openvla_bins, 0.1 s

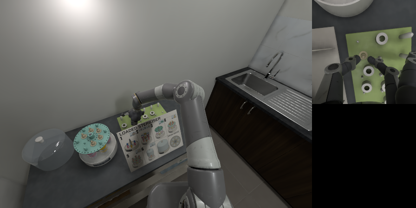R -184 171 1001, -25 74 62, -31 -67 68, 20, tips 0 -23 176, 30 123 159, 0 20 178, -30 123 159. Base. Camera 906, 0 -71 -70

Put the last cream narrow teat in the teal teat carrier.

128 131 130 128 128 128 35 128 127 128 128 128 128 128 129 128 128 128 128 128 128 128
